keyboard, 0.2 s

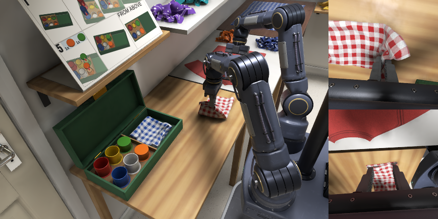R 308 682 1133, -21 90 -38, 88 1 -48, 38. L 167 721 895, 0 100 0, -45 0 -89, 7. Base. Camera 802, -5 64 77, 100 8 0

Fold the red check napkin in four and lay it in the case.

L> d10 r2 w19 x3
